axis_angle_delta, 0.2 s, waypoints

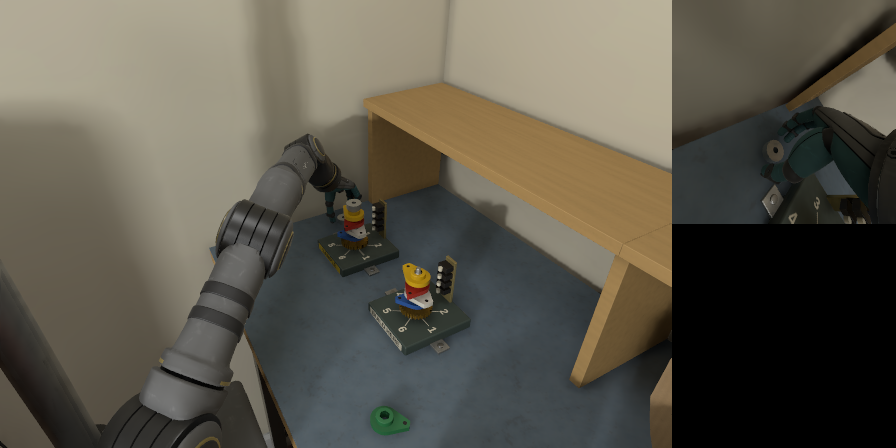R 508 457 27, 0 0 -100, 95 31 0, 45, tips 13 11 104, 20 69 105, 5 68 105. Base. Camera 125 -338 584, 35 76 -55, 89 -44 -4

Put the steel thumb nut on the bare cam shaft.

position: 0.1 0.1 -1.1; rotation: 0.69 -0.30 -0.65 0.1; thumb: 0.0 0.0 0.0; index: 0.0 0.0 0.0; middle: 0.0 0.0 0.0
base: 0.0 0.0 0.0
